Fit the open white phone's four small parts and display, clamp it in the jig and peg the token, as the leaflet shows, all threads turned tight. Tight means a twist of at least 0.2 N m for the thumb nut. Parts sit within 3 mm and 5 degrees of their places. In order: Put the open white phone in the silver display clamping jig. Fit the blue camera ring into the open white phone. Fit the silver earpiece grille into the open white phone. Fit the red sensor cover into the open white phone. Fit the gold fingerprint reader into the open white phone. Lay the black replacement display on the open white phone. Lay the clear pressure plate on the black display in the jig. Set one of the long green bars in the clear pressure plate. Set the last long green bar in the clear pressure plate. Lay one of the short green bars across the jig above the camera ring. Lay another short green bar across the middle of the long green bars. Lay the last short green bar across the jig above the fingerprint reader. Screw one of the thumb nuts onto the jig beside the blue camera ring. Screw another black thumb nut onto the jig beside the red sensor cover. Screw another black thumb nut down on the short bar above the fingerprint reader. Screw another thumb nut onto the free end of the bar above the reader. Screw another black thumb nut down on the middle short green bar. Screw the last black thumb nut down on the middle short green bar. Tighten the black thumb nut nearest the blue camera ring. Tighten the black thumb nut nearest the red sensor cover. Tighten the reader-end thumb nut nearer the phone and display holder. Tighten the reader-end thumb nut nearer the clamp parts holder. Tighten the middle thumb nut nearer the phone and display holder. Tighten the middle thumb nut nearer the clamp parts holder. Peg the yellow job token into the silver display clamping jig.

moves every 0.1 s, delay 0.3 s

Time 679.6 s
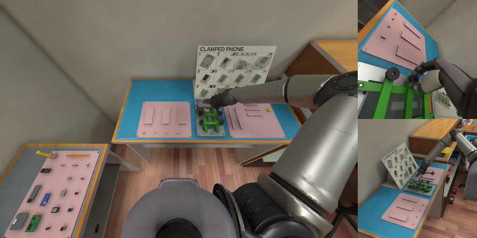C559 R531636340500600500413500549016t510526604i520552605m505557606r492536547e580541286 E500559

R499499501500528500500
R499499501501522499500t512528487i497487495m501484493
hold
hold
R500499501t513529486i496487495
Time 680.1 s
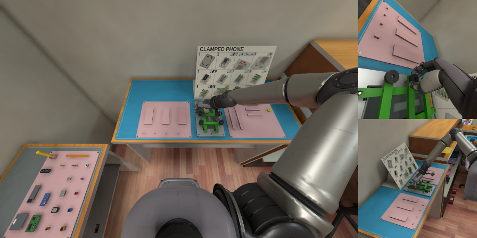C559 R530636340500600500427500568016t510526604i521553605m504556605r492536547e577537285 E500559

R500499501500501500500
R500499501500502500500
R500499501500511500500t513529486
R500499501500519500500
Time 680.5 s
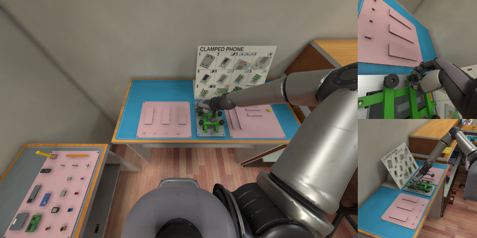C559 R531636340500600500429500570016t511526604i521553605m505556605r492536547e577537285 E500559

R500499501500519500500
hold
Rt513529485i496486494
hold
